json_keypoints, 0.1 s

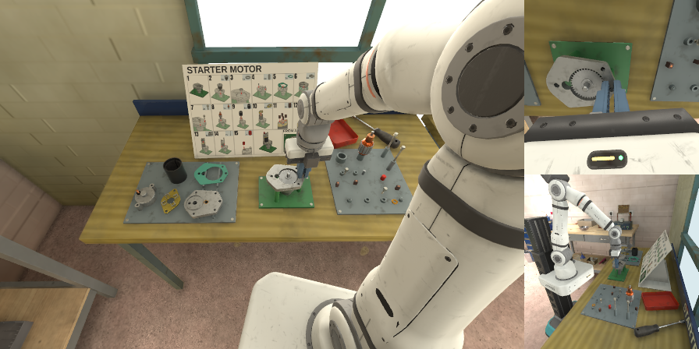R 419 148 89, 1 0 -100, 34 -94 0, 7. Camera -4 167 605, 60 14 -79, 23 -97 0
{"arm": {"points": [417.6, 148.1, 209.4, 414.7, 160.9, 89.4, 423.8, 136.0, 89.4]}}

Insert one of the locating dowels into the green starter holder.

{"arm": {"points": [417.2, 148.5, 207.2, 414.9, 157.8, 87.2, 421.8, 138.9, 87.3]}}
